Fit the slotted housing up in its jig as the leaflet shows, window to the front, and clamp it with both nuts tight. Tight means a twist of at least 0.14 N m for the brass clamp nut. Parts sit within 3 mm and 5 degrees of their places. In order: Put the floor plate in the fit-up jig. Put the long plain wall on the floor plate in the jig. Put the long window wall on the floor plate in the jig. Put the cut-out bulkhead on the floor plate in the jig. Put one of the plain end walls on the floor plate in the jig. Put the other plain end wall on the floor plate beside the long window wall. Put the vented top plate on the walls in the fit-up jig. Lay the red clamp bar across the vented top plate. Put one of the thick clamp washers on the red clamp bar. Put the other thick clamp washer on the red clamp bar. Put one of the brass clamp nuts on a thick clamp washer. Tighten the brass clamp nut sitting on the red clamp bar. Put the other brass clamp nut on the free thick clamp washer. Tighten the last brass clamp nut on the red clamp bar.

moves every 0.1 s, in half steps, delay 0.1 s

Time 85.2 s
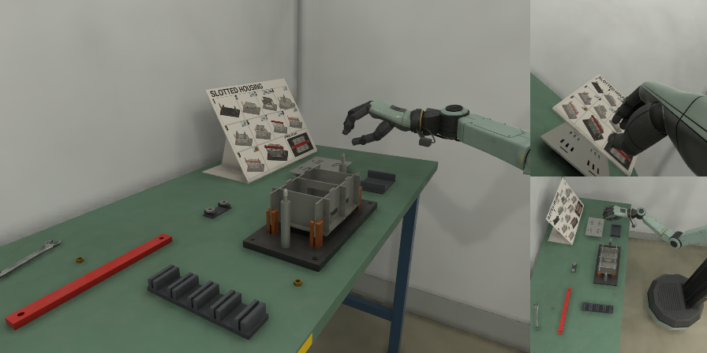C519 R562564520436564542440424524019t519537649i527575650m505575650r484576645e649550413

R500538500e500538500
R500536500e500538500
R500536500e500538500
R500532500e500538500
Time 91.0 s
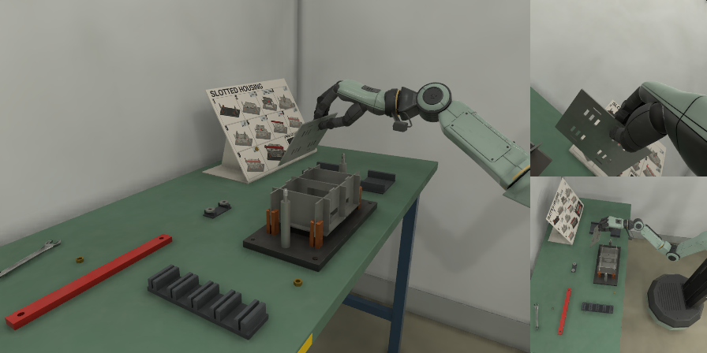C519 R533544484437565543438425523000t522548647i528564650m507561649r484559645e639568398

R484470419
R484472419
R484470422
R484474422
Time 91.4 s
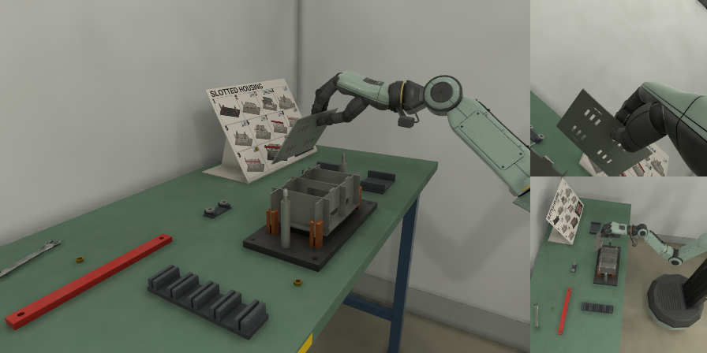C519 R530538467437565542438425523000t521548646i526564650m504561648r484558645e639570390

R484474419t500530486i499473486m502491495r501494497
R486482421
R487498439
R491512460
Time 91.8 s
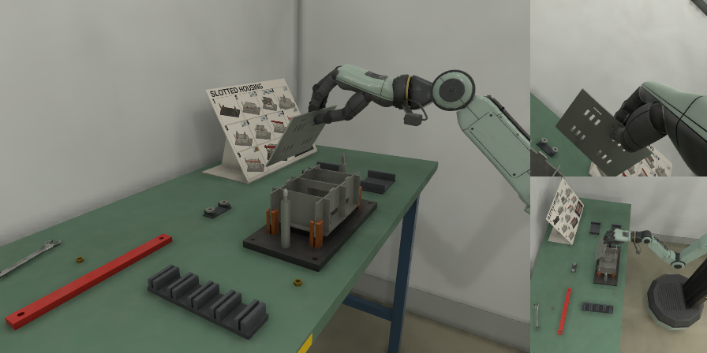C519 R526536450437565543438425523000t521548647i527564650m504561648r484558645e639572384

R497512480
hold
hold
hold
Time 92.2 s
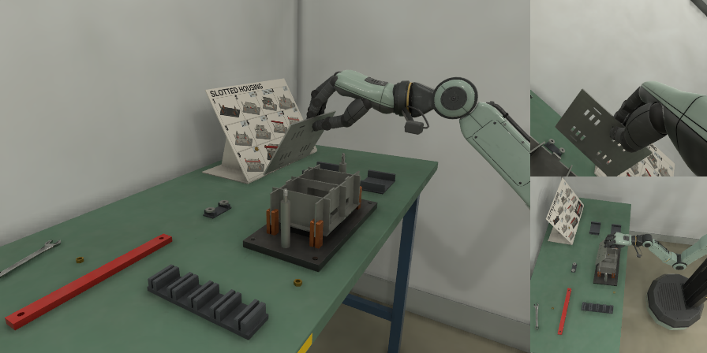C519 R526537448437565542439425523000t521548647i527564650m504561648r484558645e640573382

R508514497501492501500t498530486m502490495
R514530494501488501500
R518540493
R520538489
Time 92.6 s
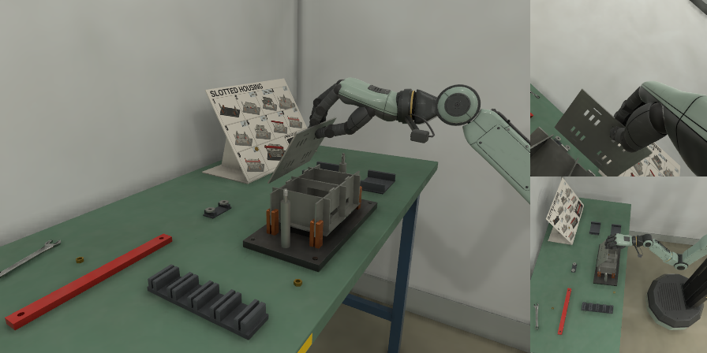C519 R528543447434564539438424519000t521548647i528564650m506561649r484558645e645574380

R525538483500498500500
R528536480
R531538480
R530540482
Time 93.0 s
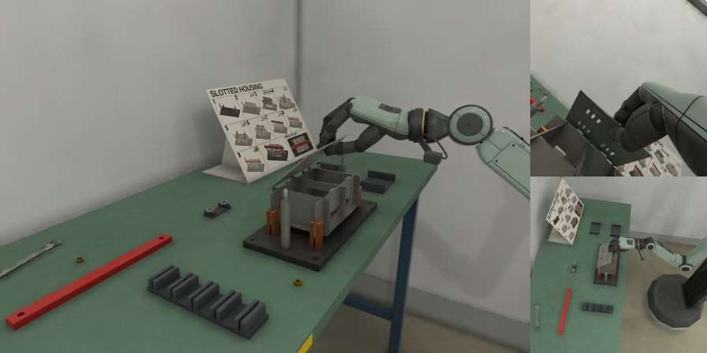C519 R534553443434564539438424519000t521546647i527563650m506560648r485556644e653576374

R524538484
R518534487
R513522493t498533484m500493496r500498499
hold
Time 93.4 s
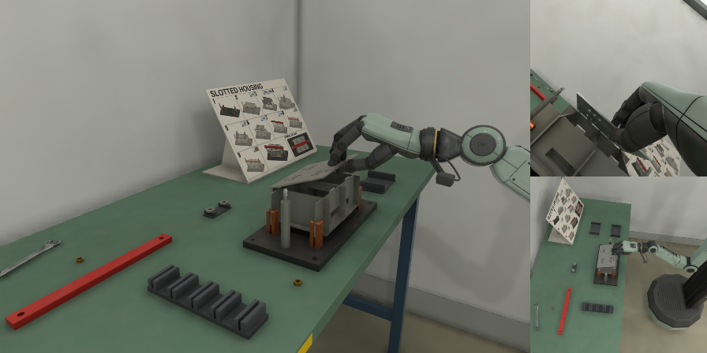C519 R537558441433563539438423519000t521544648i527563649m506560648r485555643e659577369

hold
hold
R503510494499502496500
R507518490
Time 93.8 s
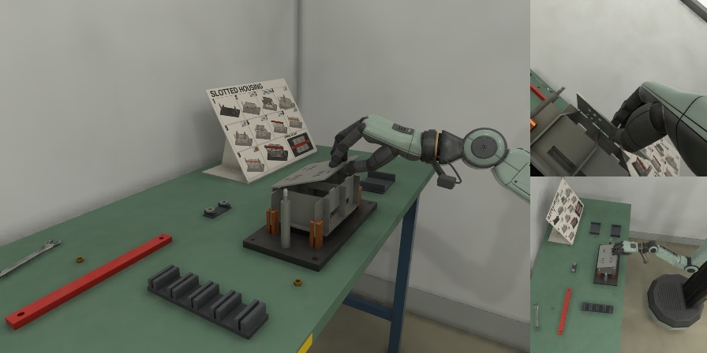C519 R538559441433563540439423519000t521544648i527563650m506561648r484555643e660577369

R511522489
R511524492499500496500
R507520493t498536483r500499500
hold
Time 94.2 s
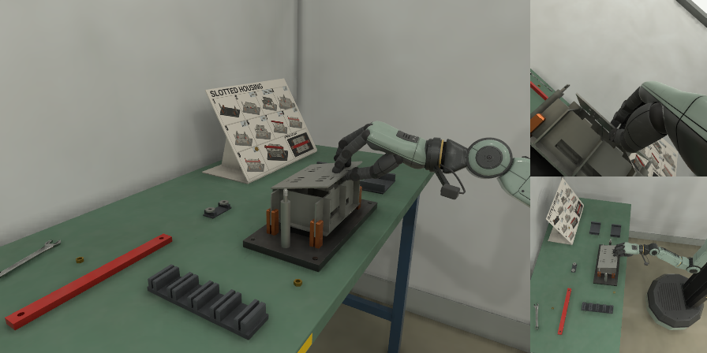C519 R539562440433561542440422519000t521543648i527563650m506562648r484555643e663578366

R503510497
hold
R500498500500500500500
hold
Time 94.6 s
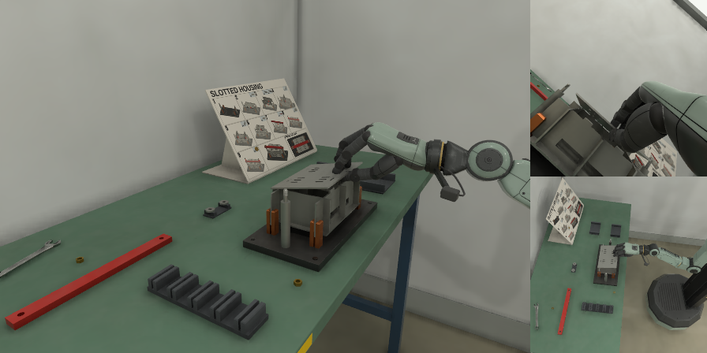C519 R539561440432559543442420518000t520544648i527563649m506561648r484555643e664578366

R501502499
hold
R500498500500500500500
hold
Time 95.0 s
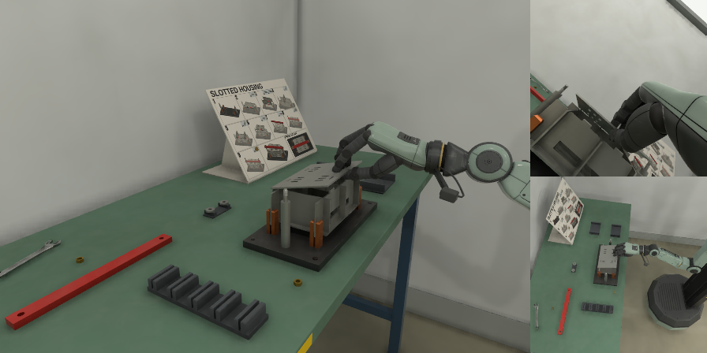C519 R539561440431558543444419518000t520544648i527562649m506561648r484555643e664578366

hold
hold
R500498500500500500500
hold
hold
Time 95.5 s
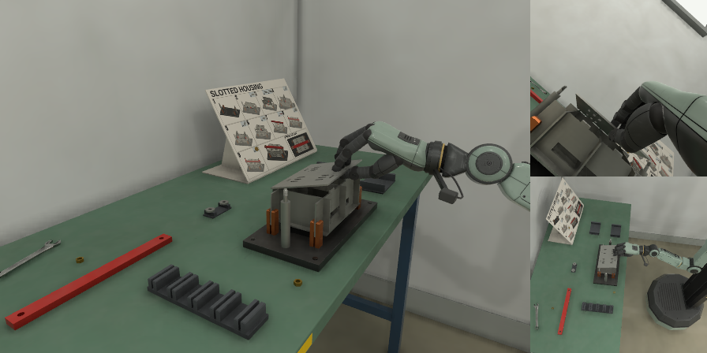C519 R539560440430557544445419518000t520544648i527562649m506560648r484555643e664578366

hold
hold
R501504499497498494500t498521492i499486493m500496498r501500500
R503512497494496486500t500502500i500499500m500499500r500499500
R503516497493496484500t500499500i500501500m500501500r500501500
